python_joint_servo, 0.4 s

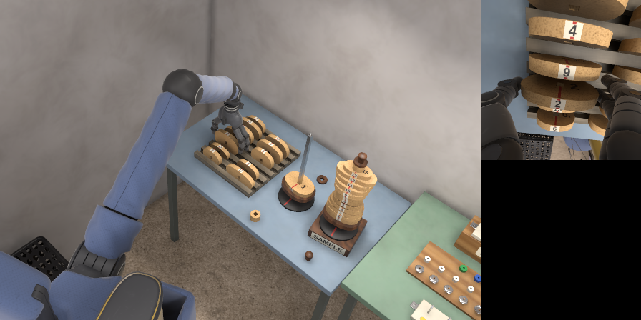R joints 12 124 -102 74 -3 48 -78, -43 -1141 72, 0 -1 -100, -93 36 0, 137, tips 0 -79 176, 15 84 178, -15 75 178. Torso joints 475. Base. Camera -445 397 1645, 15 -67 -73, -96 -29 7
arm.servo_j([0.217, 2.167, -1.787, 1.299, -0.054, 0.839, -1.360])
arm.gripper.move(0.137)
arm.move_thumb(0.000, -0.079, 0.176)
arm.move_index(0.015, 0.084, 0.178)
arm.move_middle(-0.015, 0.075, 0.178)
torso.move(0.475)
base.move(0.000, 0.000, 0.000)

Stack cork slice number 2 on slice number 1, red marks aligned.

arm.servo_j([0.188, 2.234, -1.766, 1.302, -0.053, 0.904, -1.360])
arm.gripper.move(0.122)
arm.move_thumb(0.000, -0.070, 0.178)
arm.move_middle(-0.015, 0.064, 0.180)
